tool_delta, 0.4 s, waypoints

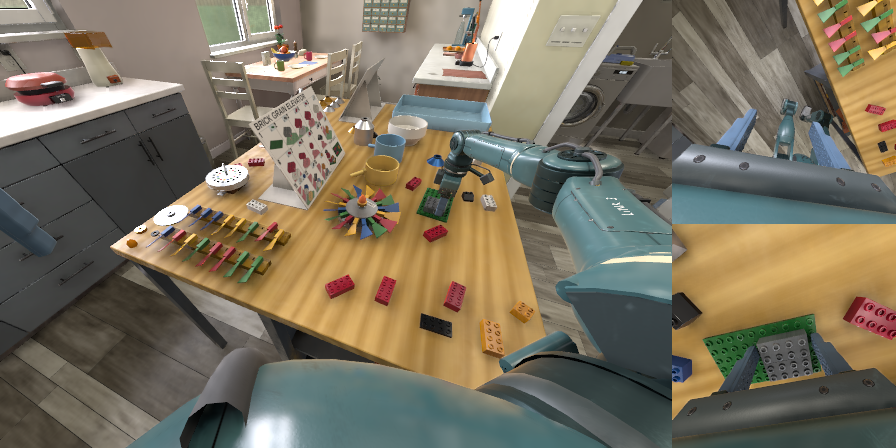R 343 470 580, 1 100 -1, -48 0 -88, 73. L -345 176 140, -2 100 0, 90 2 43, 73. Base. Head -20 44. Camera 1297, 0 69 72, 100 0 0

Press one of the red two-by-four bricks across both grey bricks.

R495537455500500481483 L500500500 B500500500 E501500
